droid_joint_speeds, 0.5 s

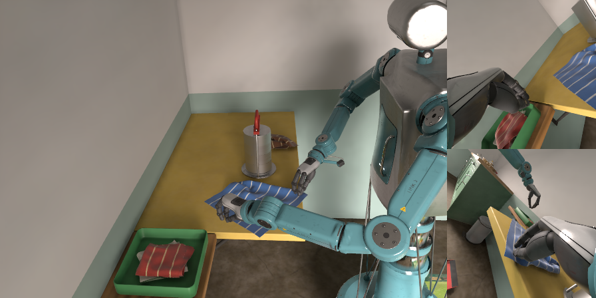R joints 31 52 -77 110 146 12 -102, 383 -90 19, 30 37 -88, 56 68 47, 1, tips 16 40 125, 21 56 126, 4 55 125. L joints 40 39 -40 83 74 -29 -27, 615 200 125, 38 -28 -88, -71 53 -47, 0, tips 15 -41 124, 21 -53 125, 4 -55 125. Torso joints 333. Base. Camera 438 1082 865, 16 -86 -48, -99 -14 -8

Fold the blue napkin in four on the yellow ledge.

[-0.01, 0.00, 0.00, 0.00, 0.00, 0.00, 0.00, 0.87, -0.002, -0.003, -0.001, 0.000, 0.000, 0.000, 0.000, 0.000, 0.000, 0.00, 0.00, 0.00, 0.00, 0.00, 0.00, 0.00, 1.00, 0.003, -0.030, -0.011, -0.002, 0.019, -0.007, 0.000, 0.011, -0.005, 0.000, 0.000, 0.000, 0.000]
